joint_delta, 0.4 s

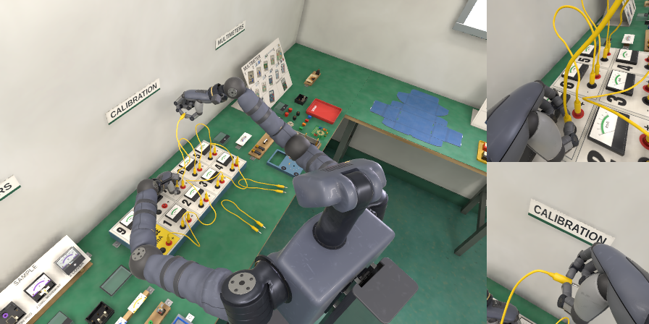R joints 76 12 -37 67 60 -68 12, 717 -12 390, 13 43 -89, 85 42 32, 0, tips 18 36 106, 19 57 107, 7 45 62, -11 44 55, -22 42 50. L joints 63 24 -73 56 98 -40 -1, 673 54 68, -18 -47 -87, -91 42 -4, 1, tips 18 -35 106, 19 -57 109, 7 -45 63, -10 -42 56, -22 -42 51. Torso joints 718. Base. Camera -99 463 1178, 48 -48 -73, -63 -77 9

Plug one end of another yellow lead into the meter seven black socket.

R501499500495501501497501t500508497i502490493m500500500r500500500l500500500 L495493503487504500487499t501478485i505521485m500501501r500500500l500500500
